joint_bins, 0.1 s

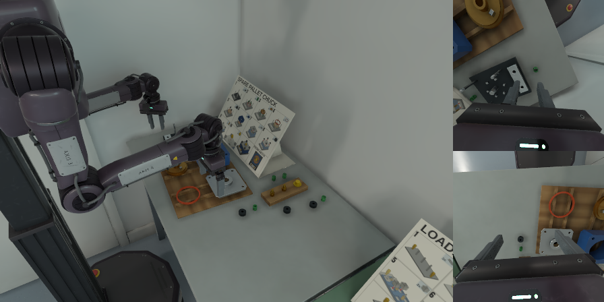R joints -7 -4 0 106 -25 -100 24, 406 -177 926, 0 0 -100, 0 100 0, 110. L joints -9 -3 16 100 -5 -90 40, 391 312 875, 0 0 -100, -78 63 -1, 36. Torso joints 899. Base. Camera 103 -812 1590, 39 69 -61, 86 -51 -2

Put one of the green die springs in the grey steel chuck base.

128 128 128 128 128 128 128 255 125 127 130 124 129 135 128 83 128 128 128 128
